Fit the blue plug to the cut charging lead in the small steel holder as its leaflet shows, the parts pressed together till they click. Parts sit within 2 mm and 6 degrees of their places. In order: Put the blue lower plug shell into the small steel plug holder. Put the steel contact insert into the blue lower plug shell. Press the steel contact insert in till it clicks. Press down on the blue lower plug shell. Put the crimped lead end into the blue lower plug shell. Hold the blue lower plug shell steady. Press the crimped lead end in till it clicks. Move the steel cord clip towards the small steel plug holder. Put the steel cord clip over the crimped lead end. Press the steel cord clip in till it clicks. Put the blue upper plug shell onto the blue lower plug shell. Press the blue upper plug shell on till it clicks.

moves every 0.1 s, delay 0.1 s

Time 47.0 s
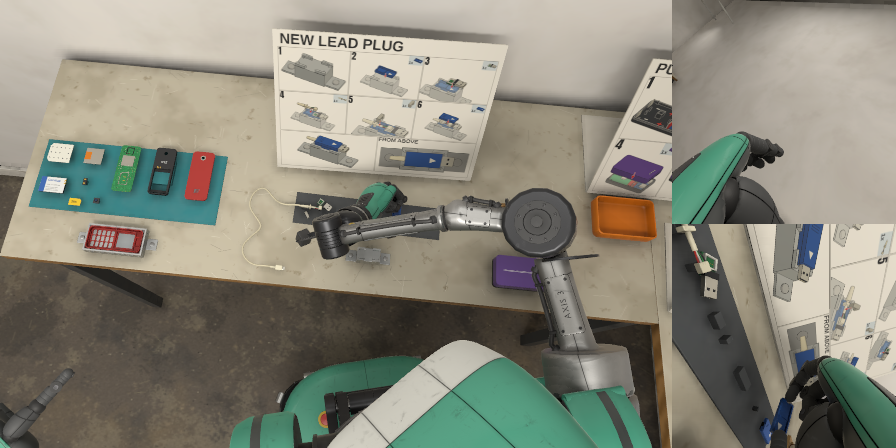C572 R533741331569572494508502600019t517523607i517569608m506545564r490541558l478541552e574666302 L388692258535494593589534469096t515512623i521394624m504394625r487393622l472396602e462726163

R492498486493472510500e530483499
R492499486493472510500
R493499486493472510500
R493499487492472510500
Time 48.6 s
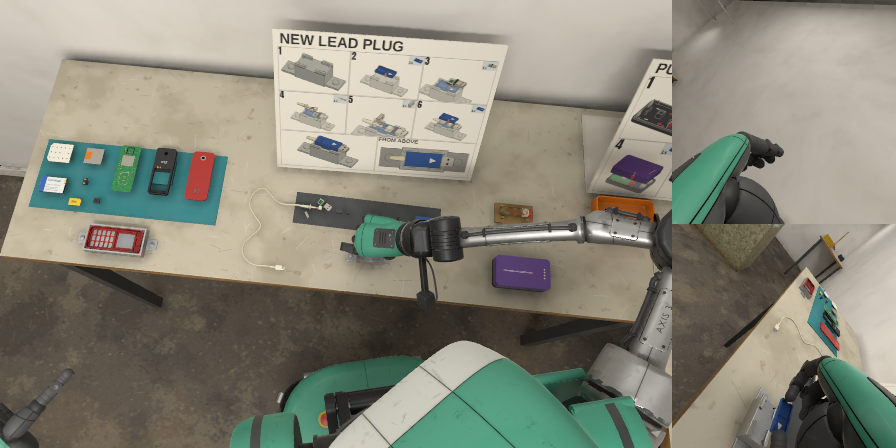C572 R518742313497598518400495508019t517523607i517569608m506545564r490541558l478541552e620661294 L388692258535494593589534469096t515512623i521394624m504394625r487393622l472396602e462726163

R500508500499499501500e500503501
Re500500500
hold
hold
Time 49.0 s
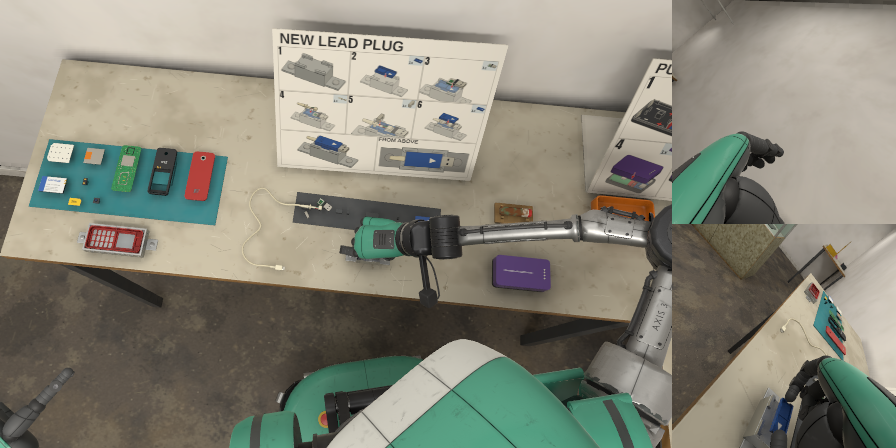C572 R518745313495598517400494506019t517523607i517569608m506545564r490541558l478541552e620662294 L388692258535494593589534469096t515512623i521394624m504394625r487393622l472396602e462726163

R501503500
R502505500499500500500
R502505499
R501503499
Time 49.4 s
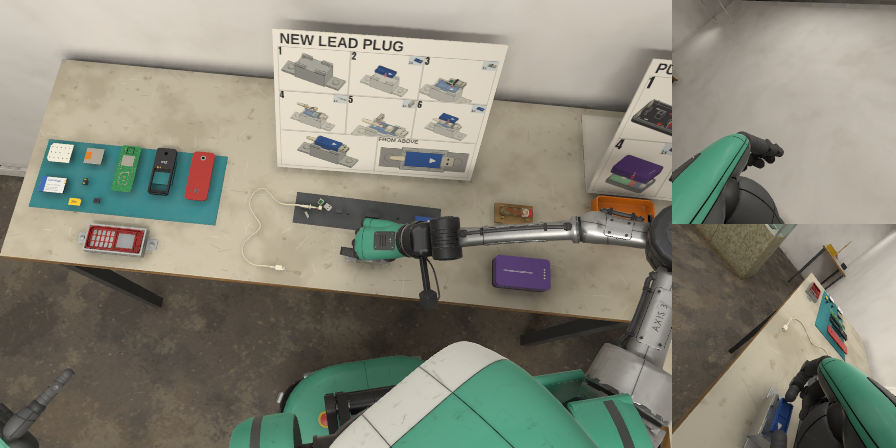C572 R519747313495599516400494506019t517523607i517569608m506545564r490541558l478541552e620663294 L388692258535494593589534469096t515512623i521394624m504394625r487393622l472396602e462726163

R500503500
R499503501
R499502502t500503499i500494498r500501500
R500502502i500494498
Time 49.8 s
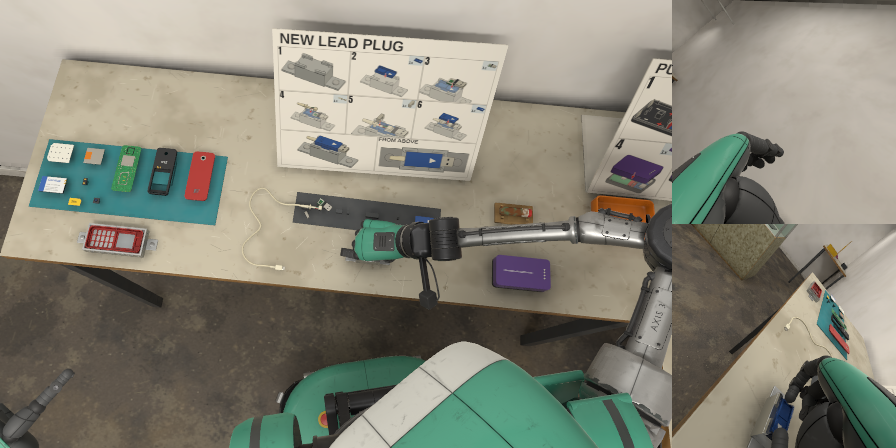C572 R518748313495599516400494506016t516525606i518567608m506545564r490541558l478541552e619663295 L388692258535494593589534469096t515512623i521394624m504394625r487393622l472396602e462726163

R501502501
R501503500
R502503500
R502503500
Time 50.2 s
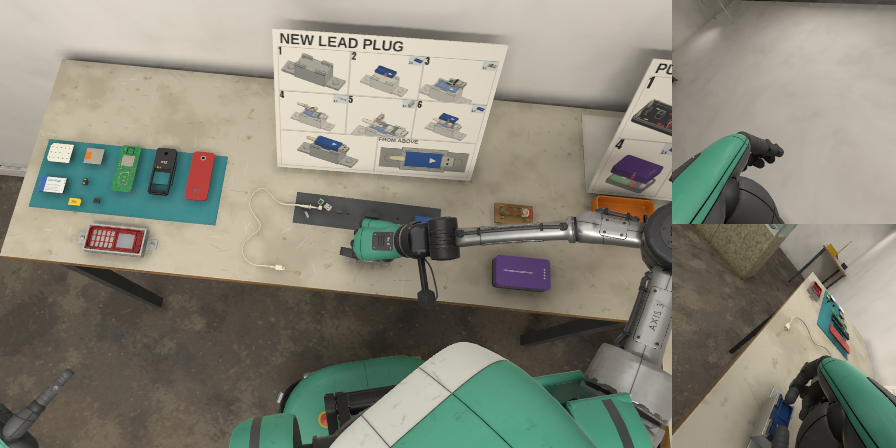C572 R518748313495599517400494506014t516527605i517566607m506545564r490542558l478541552e619664295 L388692258535494593589534469096t515512623i521394624m504394625r487393622l472396602e462726163

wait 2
Ri500497499m500500501
Rt500497501i500501500m500499504r500499503l501499502
Rt500494501i499506500m500500506r500499504l501498506
Rt500493502i499508501m500500506r500498507l500499504
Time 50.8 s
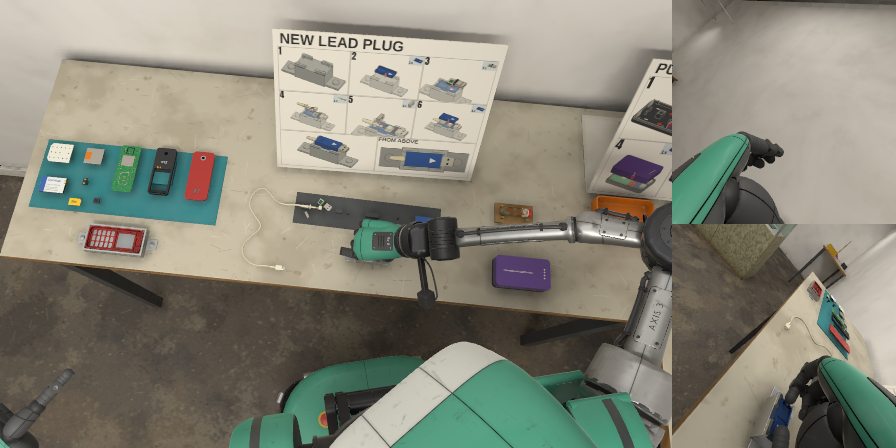C572 R518748313495599516400494506014t516526605i517567607m506544567r490542559l479540553e619664295 L388692258535494593589534469096t515512623i521394624m504394625r487393622l472396602e462726163

Rt500493502i499508501m500500506
Rt500494502i499504500r500499504l500500502
Rt500494502i500501500m500499503r500500502
hold
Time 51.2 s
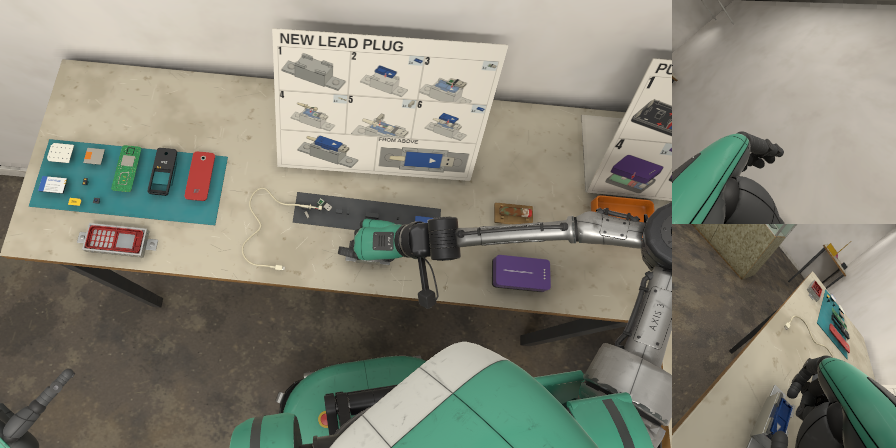C572 R518748313495599517400494506023t516521606i516575608m506544574r490540566l478539558e619664295 L388692258535494593589534469096t515512623i521394624m504394625r487393622l472396602e462726163

R502501500499500500500t500494501l500500501
R502497500498500500500t501494501
R502494502496501499500
R501492505492502498500t500502500l501500501e501501500
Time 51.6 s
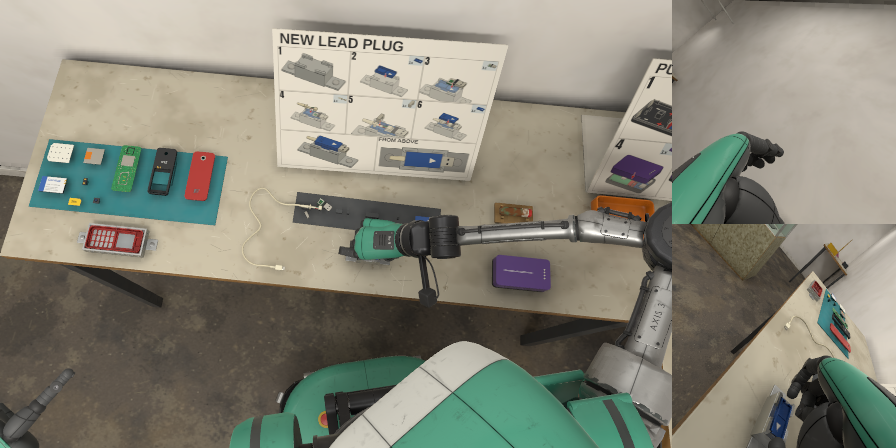C572 R519747313496599513400495507029t517515607i516575608m506543574r490540566l478539559e619662295 L388692258535494593589534469096t515512623i521394624m504394625r487393622l472396602e462726163

R502494506490502497500t500504499e501507501
R502496505490501497500e499508502
R501496504493501498500e499502501
R501498501496500499500t500501500e498502501
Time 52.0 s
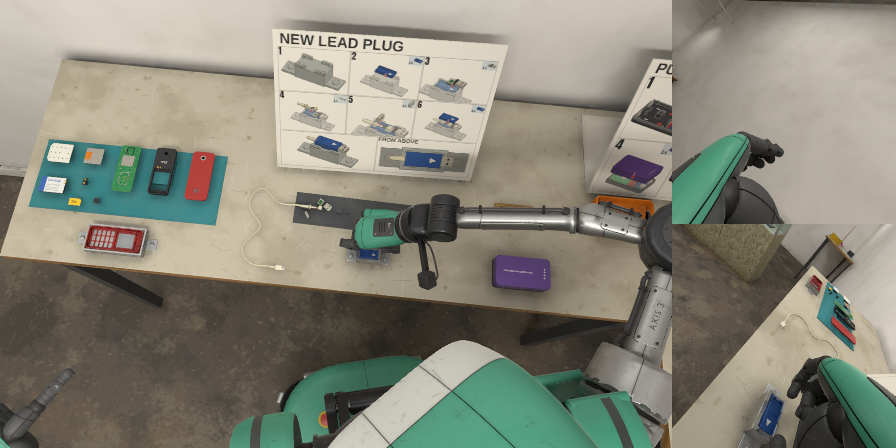C572 R520745315500600500400500510025t517519606i516575608m506543574r490540566l479539560e619665295 L388692258535494593589534469096t515512623i521394624m504394625r487393622l472396602e462726163

hold
R500500500
hold
hold
R500493500500501500500t500502500i500497500
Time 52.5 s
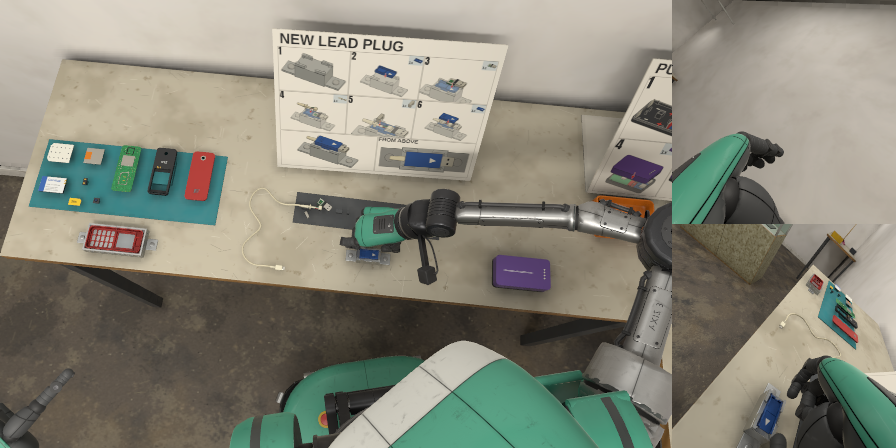C572 R520745315500600499400500509025t516519606i516575608m506543574r490540566l479539560e619665295 L388692258535494593589534469096t515512623i521394624m504394625r487393622l472396602e462726163

R499486501500504500500t501508500i501491500
R496486504500512500500t501509500i501494500
R494491506500520500500t500502499i500498499m500500499r500500499l500500499
R492496508500526500500t499498500i500498500m500501500r500501500l500499500e490490503
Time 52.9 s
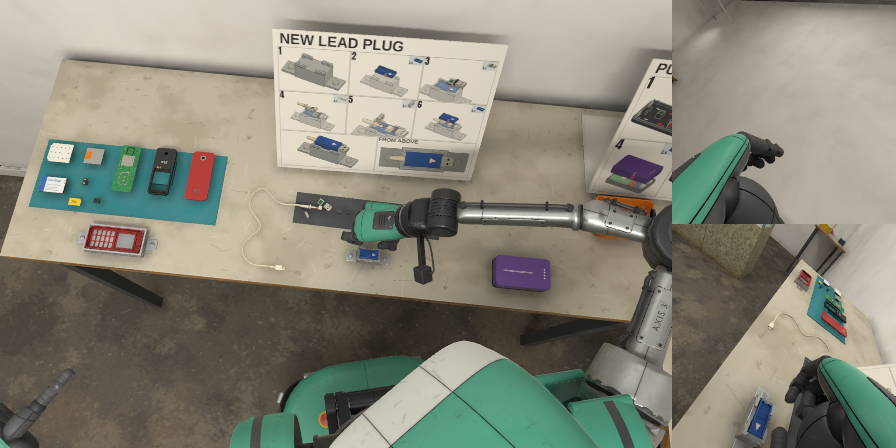C572 R518740317500600499403500525014t517527606i517568608m506543574r490540566l479539560e618659294 L388692258535494593589534469096t515512623i521394624m504394625r487393622l472396602e462726163

R491499510500530499500t500499500i501495500r500501500l500499500e489500505 Le500500500
R489500511500532500500t501502500i501495500r500500501l500500501e486505507 Le500500500
R489499512501533500500t501504500e483503508
R490499511501533500500t501505500i500499500m500499500l500501500
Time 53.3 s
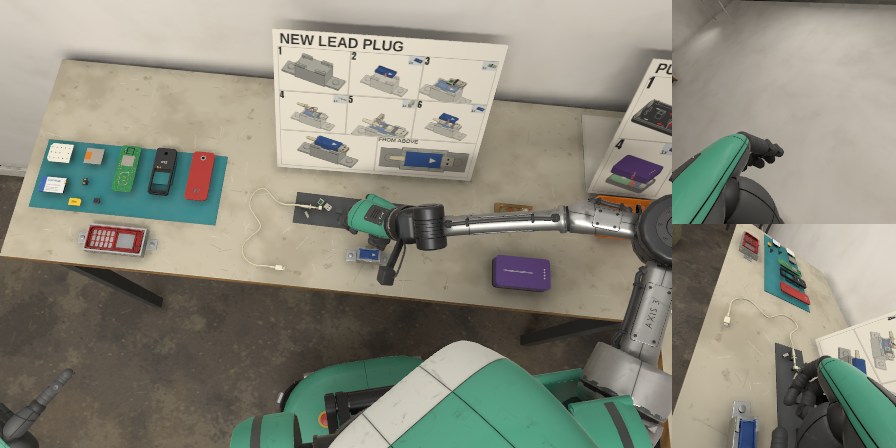C572 R514740321500600499423501564012t517527606i518564608m506544574r490540567l479539560e612660297 L388692258535494593589534469096t515512623i521394624m504394625r487393622l472396602e462726163

R490499511501533500500t500504500
R490500511501533500500t500500499i500498499m500500499r500500499l500500499
R489500511501533501500t499500500i499500500m499500500e467502508
R490500511500532502500t500500499i500499500m500501500
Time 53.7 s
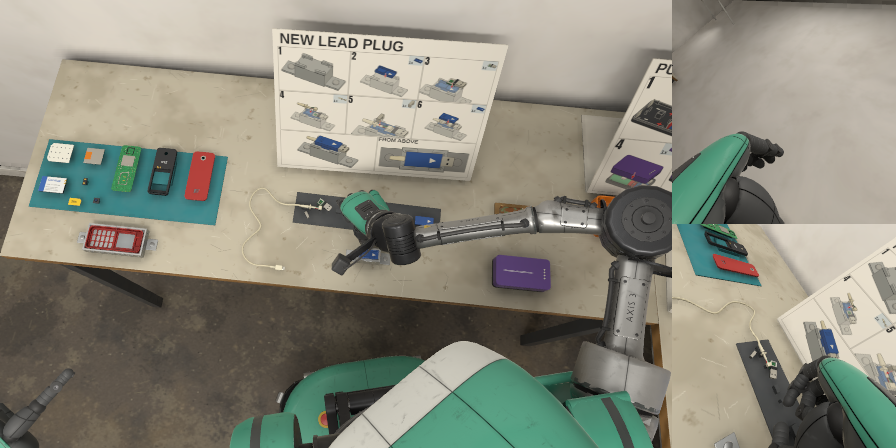C572 R511740325500600500456500590009t518529606i518563607m506544574r490540566l478539559e605662300 L388692258535494593589534469096t515512623i521394624m504394625r487393622l472396602e462726163

R490500511500532502500t500503499i500497499m500500498r500500498l501500498
R491501510500532503500t501500500i500499500m500500501r500500501l501500500
R490500511501532503500t500500501i500501500m500500501r500500501e467506503
R490500511501532503500r500500501e466507502
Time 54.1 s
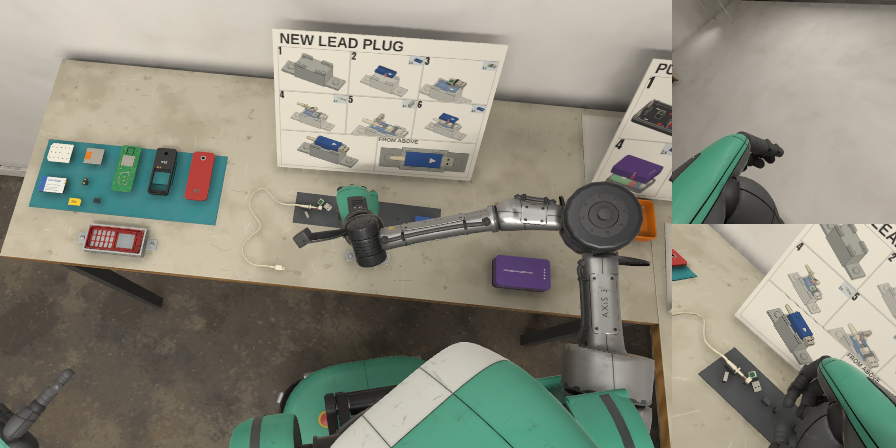C572 R506740331495600502507499600007t518530606i518562607m506543574r490540566l479539559e588665303 L388692258535494593589534469096t515512623i521394624m504394625r487393622l472396602e462726163

R490500510501532503500l500500501e466508500
R491500509500531503500e467508498
R492500509500528503500
R494505507500521502500
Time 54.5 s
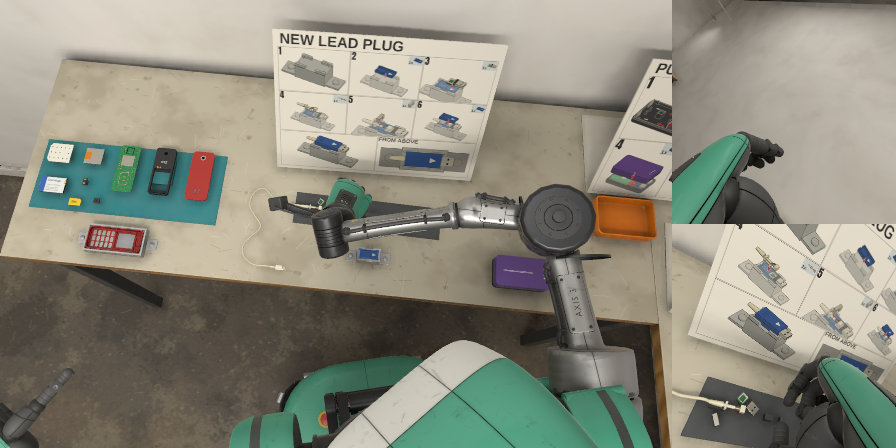C572 R502740335492600505549500587008t517530606i518563608m506544574r490540566l479539560e575668303 L388692258535494593589534469096t515512623i521394624m504394625r487393622l472396602e462726163

R496509504500514501500
R498512502
R499513501501502500500
R500508500
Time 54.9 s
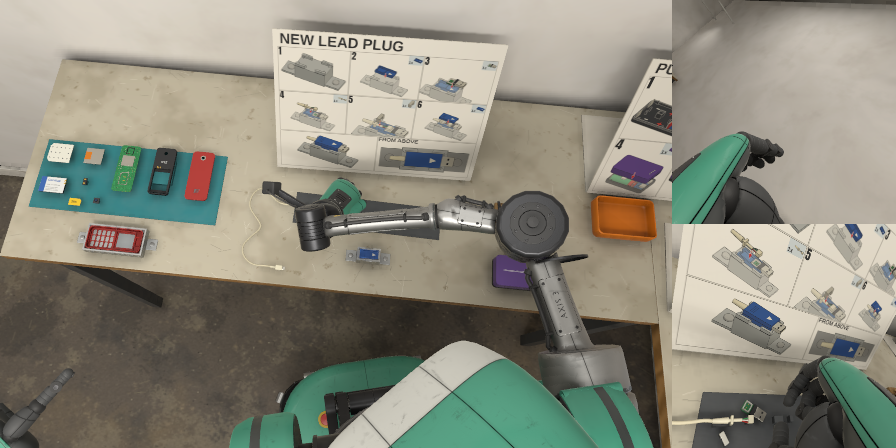C572 R501744336492599506560500580008t517530606i518563608m506544574r490540566l479539560e571672302 L388692258535494593589534469096t515512623i521394624m504394625r487393622l472396602e462726163

hold
hold
hold
R497506504500501501500
R495512507500502501500
